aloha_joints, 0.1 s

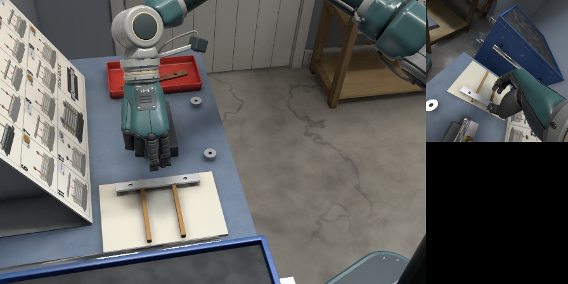R joints -45 113 35 84 143 -63 -71, 521 -352 96, 1 1 -100, 41 91 1, 29, tips 15 22 124, 24 66 125, 6 67 125, -10 41 65, -21 39 59. Torso joints 556. Camera 825 211 782, -42 -56 -72, -82 57 5
[-0.792, 1.972, 0.613, 1.468, 2.495, -1.093, -1.231, 0.31, 0.015, 0.022, 0.124, 0.024, 0.066, 0.125, 0.006, 0.067, 0.125, -0.010, 0.041, 0.065, -0.021, 0.039, 0.059, 0.556]

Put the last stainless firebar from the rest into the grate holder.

[-0.878, 1.973, 0.618, 1.467, 2.508, -1.035, -1.293, 0.26, 0.015, 0.028, 0.124, 0.024, 0.065, 0.125, 0.006, 0.066, 0.125, -0.010, 0.040, 0.065, -0.021, 0.039, 0.060, 0.556]
